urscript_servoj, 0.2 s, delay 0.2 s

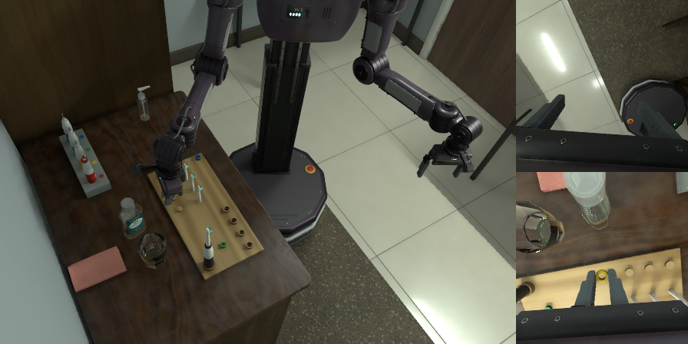R joints 6 8 14 90 8 -92 45, 480 -396 119, 6 -12 -99, -93 -38 -1, 18. L joints 0 0 37 96 1 -97 -38, 375 457 106, 0 0 -100, 0 -100 0, 110. Torso joints 842. Base. Camera 1217 -239 1256, -59 8 -80, 4 100 7
servoj([0.1044, 0.1411, 0.2414, 1.5626, 0.1438, -1.6083, 0.7898]) # right
rq_move(214) # right
servoj([0.0042, 0.0041, 0.6513, 1.6835, 0.0165, -1.6892, -0.6676]) # left
rq_move(0) # left
set_torso([0.842])
set_base([0.000, 0.000, 0.0000])

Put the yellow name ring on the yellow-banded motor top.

servoj([0.0615, 0.2066, 0.4483, 1.6347, 0.2491, -1.7217, 0.8435]) # right
rq_move(237) # right
set_base([0.000, 0.000, 0.0001])
